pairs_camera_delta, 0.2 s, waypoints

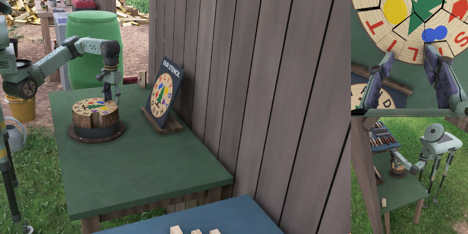R -301 -85 1578, -4 90 44, -79 -30 53, 56. Base. Camera 775, 4 -90 -44

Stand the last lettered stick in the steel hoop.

position x=+1 y=-13 z=-6 | base forward=+0 left=+0 turn_left=+0.0
